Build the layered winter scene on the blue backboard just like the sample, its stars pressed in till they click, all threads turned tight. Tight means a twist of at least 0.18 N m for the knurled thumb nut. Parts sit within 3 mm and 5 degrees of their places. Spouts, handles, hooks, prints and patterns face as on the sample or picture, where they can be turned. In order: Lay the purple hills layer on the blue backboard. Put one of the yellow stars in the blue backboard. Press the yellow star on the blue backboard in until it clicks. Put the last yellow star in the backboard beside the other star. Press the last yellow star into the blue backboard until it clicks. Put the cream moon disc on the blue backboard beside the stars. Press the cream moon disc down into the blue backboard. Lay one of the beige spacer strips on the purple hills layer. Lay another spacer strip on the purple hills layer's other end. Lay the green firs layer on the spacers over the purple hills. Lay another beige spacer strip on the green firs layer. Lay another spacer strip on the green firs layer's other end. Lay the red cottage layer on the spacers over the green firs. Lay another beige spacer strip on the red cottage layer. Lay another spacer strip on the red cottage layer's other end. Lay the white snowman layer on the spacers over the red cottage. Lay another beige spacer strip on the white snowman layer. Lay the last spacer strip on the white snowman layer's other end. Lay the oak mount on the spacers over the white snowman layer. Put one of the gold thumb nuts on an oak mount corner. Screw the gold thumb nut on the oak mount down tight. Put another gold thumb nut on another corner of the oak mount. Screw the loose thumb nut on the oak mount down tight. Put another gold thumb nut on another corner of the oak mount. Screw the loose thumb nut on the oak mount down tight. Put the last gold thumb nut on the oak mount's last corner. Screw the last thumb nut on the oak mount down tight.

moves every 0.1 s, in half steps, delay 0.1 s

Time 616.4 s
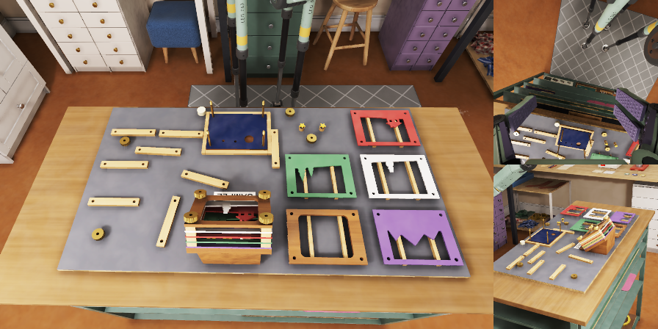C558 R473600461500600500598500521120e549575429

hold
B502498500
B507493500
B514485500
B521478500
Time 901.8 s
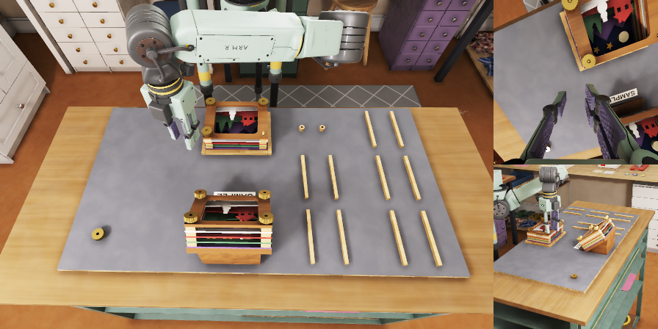C558 R459629350501600501595500470033e543590380

R424512423498406501500e416500454
R425516420498406501500e415516452
R426514421497406499500e412514459
R423514421498404501500
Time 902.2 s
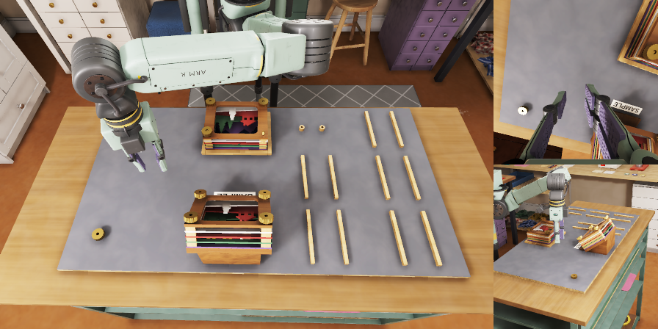C558 R443632333500600501593499537033e525589371

R424514423498406501500
R424516423497406499500
R426520421497406499500
R427526423496410500500
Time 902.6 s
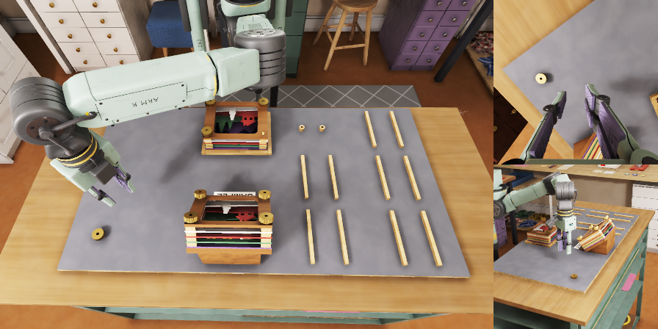C558 R427635317501600502548498588033e504590366

R436536434496432500500
R451546449498454501500
R471544469498476501500
R490534488
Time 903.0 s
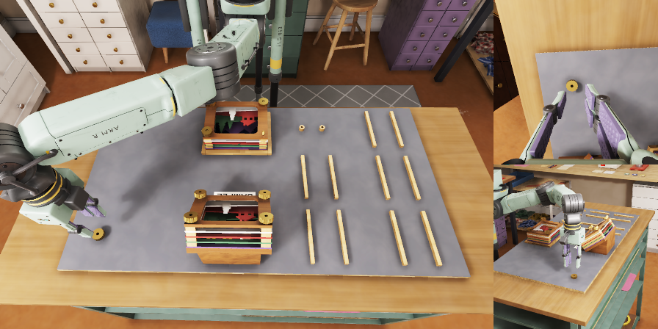C558 R414642305500600501505499600033e482596364

R498518497
hold
hold
hold
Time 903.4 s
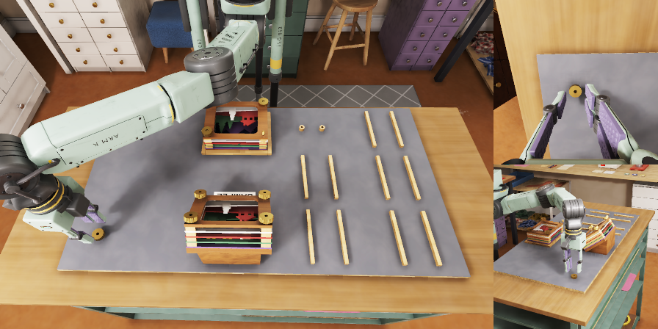C558 R414645304500600500504500600033e480598364

hold
R500508500
R500518500
R502528499
R502532499
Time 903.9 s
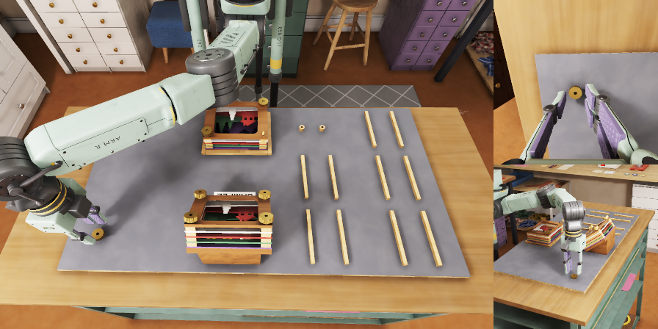C558 R414648304500600500505500600033e481599363

R500526500
R500518500
hold
hold
